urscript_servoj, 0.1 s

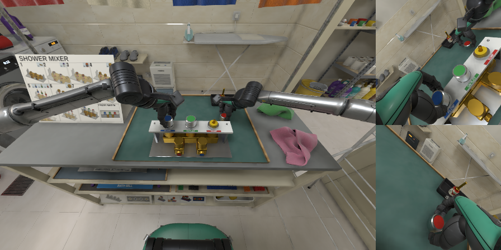R joints 97 48 -104 97 -125 52 -121, 600 -173 27, -1 0 -100, 100 9 -1, 41, tips 15 18 125, 23 74 126, 6 74 125, -10 40 66, -21 39 60. L joints 84 50 -73 125 55 -77 55, 472 77 128, 0 -1 -100, -95 33 0, 28, tips 15 -24 124, 24 -66 125, 6 -68 125, -10 -43 56, -22 -41 51. Torso joints 222. Base. Head 1 39. Camera 151 1 451, 68 1 -74, 1 -100 0
servoj([1.6949, 0.8399, -1.8075, 1.6951, -2.1791, 0.9090, -2.1115]) # right
rq_move(147) # right
set_thumb([0.015, 0.018, 0.125]) # right
set_index([0.023, 0.074, 0.126]) # right
set_middle([0.006, 0.074, 0.125]) # right
set_ring([-0.010, 0.040, 0.066]) # right
set_little([-0.021, 0.039, 0.060]) # right
servoj([1.4577, 0.8783, -1.2808, 2.1850, 0.9640, -1.3482, 0.9605]) # left
rq_move(179) # left
set_thumb([0.015, -0.024, 0.124]) # left
set_index([0.024, -0.066, 0.125]) # left
set_middle([0.006, -0.068, 0.125]) # left
set_ring([-0.010, -0.043, 0.056]) # left
set_little([-0.022, -0.041, 0.051]) # left
set_torso([0.222])
set_base([0.000, 0.000, 0.0000])
set_head([0.0103, 0.6746])

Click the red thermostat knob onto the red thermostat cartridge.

servoj([1.6940, 0.8365, -1.8073, 1.6889, -2.1768, 0.9076, -2.1141]) # right
rq_move(168) # right
set_thumb([0.015, 0.022, 0.125]) # right
set_index([0.023, 0.068, 0.126]) # right
set_middle([0.006, 0.069, 0.125]) # right
servoj([1.4370, 0.8782, -1.2953, 2.1792, 0.9397, -1.3307, 0.9627]) # left
rq_move(219) # left
set_thumb([0.019, -0.055, 0.113]) # left
set_index([0.022, -0.050, 0.120]) # left
set_middle([0.006, -0.054, 0.120]) # left
set_little([-0.021, -0.041, 0.051]) # left
set_base([0.000, 0.000, -0.0005])
